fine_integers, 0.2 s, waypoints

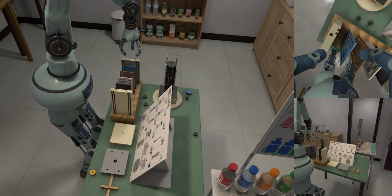R 315 155 317, 0 0 -100, 2 -100 0, 61, tips 0 -39 146, 34 19 146, -33 19 146. Base. Camera 529 -889 1041, -8 69 -72, 99 14 3
31488,15541,31682,-31380,-262,-72,6126,0,-3854,14635,3372,1916,14595,-3328,1950,14615,0,0,0

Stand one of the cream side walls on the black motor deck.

31495,15511,31676,-31376,-261,-67,6147,0,-3833,14633,3387,1932,14595,-3365,1888,14614,-731,2165,0
